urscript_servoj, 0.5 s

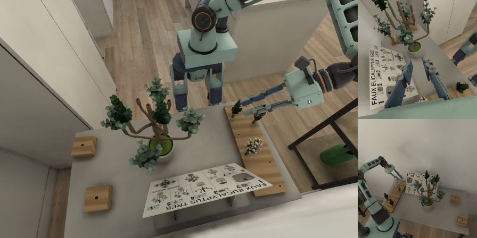R joints -60 53 -61 84 -4 84 110, 491 16 382, -19 -76 -62, -97 25 0, 31. Torso joints 411. Base. Camera 756 -263 843, -51 8 -86, 21 98 -3
servoj([-1.0418, 0.9275, -1.0562, 1.4611, -0.0695, 1.4675, 1.9127])
rq_move(198)
set_torso([0.411])
set_base([0.000, 0.000, 0.0000])

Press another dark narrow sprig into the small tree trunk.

servoj([-1.1757, 1.0249, -0.9625, 1.4085, 0.0277, 1.5249, 2.0639])
set_base([0.000, 0.000, -0.0001])
